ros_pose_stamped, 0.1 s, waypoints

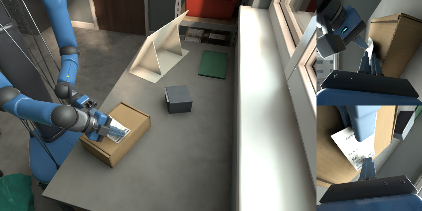R 643 -24 98, 42 59 -69, 0 76 65, 0. L 548 -21 101, 97 0 -25, -25 0 -97, 8. Base. Camera 1038 -349 738, -40 59 -71, 83 56 0
right_pose: {position: {x: 0.6430, y: -0.0240, z: 0.0983}, orientation: {x: 0.076, y: 0.917, z: 0.336, w: 0.202}}
right_gripper: {position: 0.0000}
left_pose: {position: {x: 0.5475, y: -0.0213, z: 0.1014}, orientation: {x: -0.558, y: 0.562, z: -0.432, w: 0.431}}
left_gripper: {position: 0.0083}
base: {forward: 0.0000, left: 0.0000, turn_left: 0.000}

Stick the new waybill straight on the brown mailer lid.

right_pose: {position: {x: 0.6431, y: -0.0243, z: 0.0970}, orientation: {x: 0.076, y: 0.917, z: 0.336, w: 0.201}}
left_pose: {position: {x: 0.5463, y: -0.0211, z: 0.1039}, orientation: {x: -0.560, y: 0.565, z: -0.429, w: 0.428}}
left_gripper: {position: 0.0162}
base: {forward: -0.0004, left: 0.0005, turn_left: 0.000}
